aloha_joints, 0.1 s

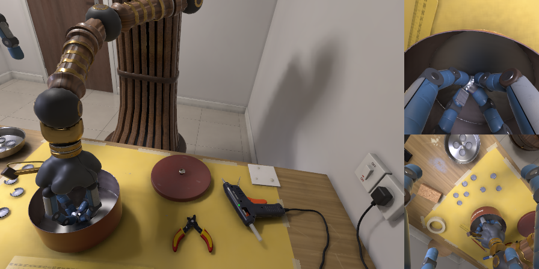R joints 29 107 -87 74 105 -97 -43, 790 -140 379, 0 0 -100, 0 100 0, 195, tips 0 -110 179, 109 0 179, 0 109 179, -109 0 179. L joints -36 81 97 51 -86 -68 56, 918 101 27, 18 4 -98, -28 -96 -9, 20, tips 0 19 178, 20 0 178, 0 -21 178, -13 0 175. Torso joints 254. Camera 1242 381 559, -82 1 -58, -8 99 13
[-0.623, 1.410, 1.701, 0.895, -1.505, -1.180, 0.983, 0.10, 0.000, 0.019, 0.178, 0.020, 0.000, 0.178, 0.000, -0.021, 0.178, -0.013, 0.000, 0.175, 0.499, 1.860, -1.513, 1.293, 1.832, -1.701, -0.751, 1.00, 0.000, -0.110, 0.179, 0.109, 0.000, 0.179, 0.000, 0.109, 0.179, -0.109, 0.000, 0.179, 0.254]

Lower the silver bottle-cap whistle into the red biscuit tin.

[-0.621, 1.409, 1.701, 0.892, -1.506, -1.181, 0.984, 0.03, 0.000, 0.020, 0.178, 0.020, 0.000, 0.179, 0.001, -0.021, 0.178, -0.014, 0.000, 0.175, 0.499, 1.860, -1.513, 1.293, 1.832, -1.702, -0.751, 1.00, 0.000, -0.110, 0.179, 0.109, 0.000, 0.179, 0.000, 0.109, 0.179, -0.109, 0.000, 0.179, 0.254]
